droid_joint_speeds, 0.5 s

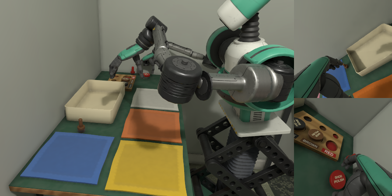R joints -8 59 36 84 64 -65 -10, 429 -646 52, -1 0 -100, 97 -26 -1, 71, tips 15 4 124, 23 89 126, 7 90 125, -10 40 66, -22 39 59. L joints 102 22 -77 106 60 -98 78, 496 -25 244, 0 0 -100, -100 0 0, 96, tips 15 12 123, 21 -106 124, 4 -106 125, -13 -107 122, -28 -104 102. Torso joints 220. Base. Camera 409 823 557, 0 -90 -44, -100 -3 4

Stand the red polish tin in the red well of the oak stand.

[0.03, -0.01, -0.08, -0.06, -0.01, 0.06, -0.02, 0.26, 0.000, 0.000, 0.000, 0.000, 0.000, 0.000, 0.000, 0.000, 0.000, 0.000, 0.000, 0.000, 0.000, 0.000, 0.000, 0.00, 0.00, 0.00, 0.00, 0.00, 0.00, 0.00, 0.00, 0.000, 0.000, 0.000, 0.000, 0.000, 0.000, 0.000, 0.000, 0.000, 0.000, 0.000, 0.000, 0.000, 0.000, 0.000, 0.000, 0.000, 0.000, 0.000]
